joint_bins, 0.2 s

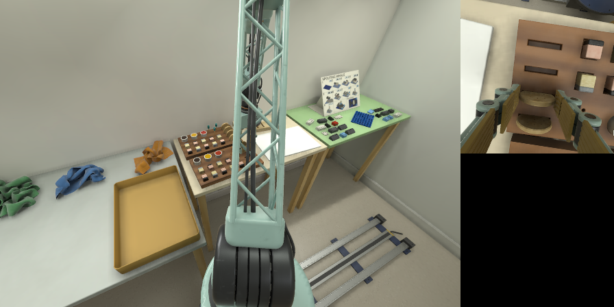R joints 69 39 117 -1 25 -30, 268 -636 60, 0 0 -100, 63 78 0, 60. Torso joints 102. Base. Camera 15 134 738, 31 -68 -67, -91 -41 0

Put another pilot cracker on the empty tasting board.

128 128 128 128 128 128 100 128 128 128 128
